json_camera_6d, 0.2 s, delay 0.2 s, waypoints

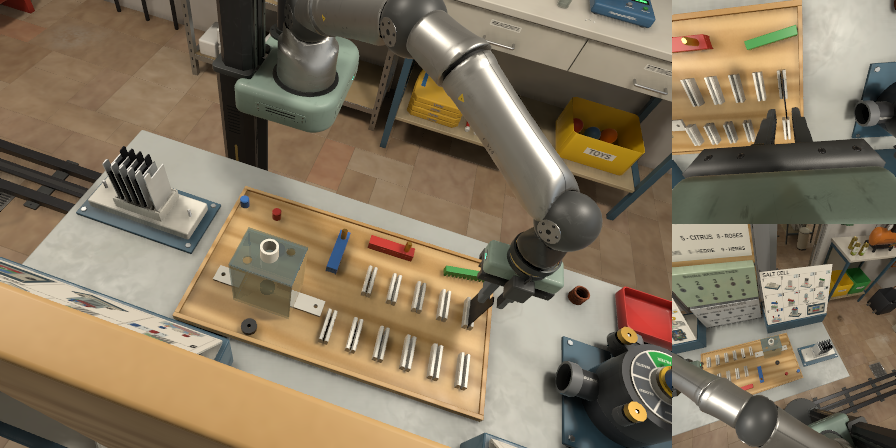R 265 124 731, -13 57 81, 95 30 -6, 22. Base. Camera 757, 13 -57 -81
{"arm": {"position": [0.265, 0.124, 0.731], "rotation": [0.280, -0.762, 0.584, 0.952, 0.301, -0.064], "gripper": 0.022}, "base": [0.000, 0.000, 0.000]}

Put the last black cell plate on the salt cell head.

{"arm": {"position": [0.263, 0.130, 0.739], "rotation": [0.281, -0.761, 0.584, 0.951, 0.301, -0.066], "gripper": 0.022}, "base": [-0.001, 0.000, 0.000]}
